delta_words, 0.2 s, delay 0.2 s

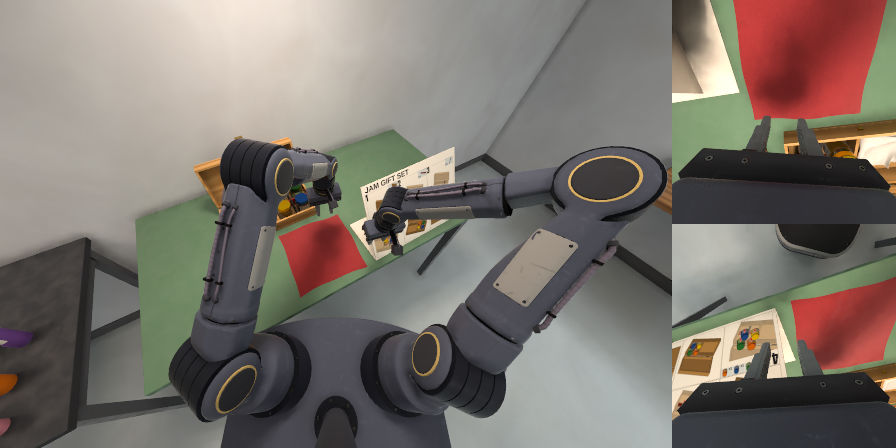R 131 629 378, -5 98 17, -96 1 -28, 38. L -43 661 518, -2 100 3, -96 -1 -28, 37. Base. Head 0 55. Camera 788, 0 82 57, 100 0 0

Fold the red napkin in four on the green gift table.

R left 27 down 60 near 3 tipaway 1 ccw 7 tipleft 1 L right 52 down 34 away 50 tipnear 2 ccw 6 tipright 1 B500500500
